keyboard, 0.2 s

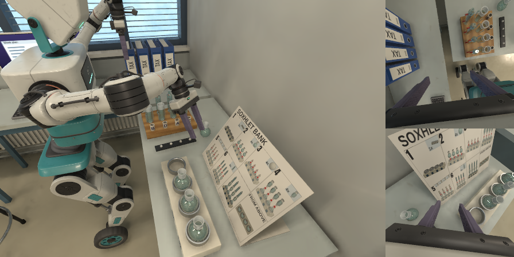R 29 503 591, 38 89 -26, -55 -1 -83, 58. L -368 320 1041, 0 100 0, 32 0 -95, 128. Base. Camera 672, 1 63 77, 100 -2 0

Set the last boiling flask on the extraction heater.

R> d14 f9 w44 i1 q2 j2
